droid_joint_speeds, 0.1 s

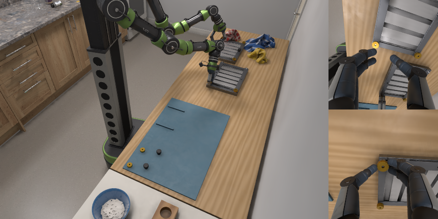R joints -40 42 38 -29 -107 -49, 550 104 906, 1 1 -100, 5 100 1, 23, tips 0 -22 145, 12 18 145, -12 18 146. L joints 34 15 97 23 -79 147, 542 477 997, 0 -1 -100, 100 -4 0, 30, tips 0 24 145, 12 -23 146, -12 -23 147. Torso joints 737. Base. Camera 609 -1236 1904, -19 69 -69, 96 27 0

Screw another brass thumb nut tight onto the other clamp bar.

[-0.04, -0.59, 1.01, -0.28, 1.03, -1.87, 0.80, 0.000, 0.000, 0.000, 0.000, 0.000, 0.000, 0.000, 0.000, 0.000, 0.00, 0.01, -0.02, 0.00, 0.01, 0.00, 0.76, 0.000, 0.000, 0.000, 0.000, 0.000, 0.000, 0.000, 0.000, 0.000, 0.000, 0.000, 0.000, 0.00]
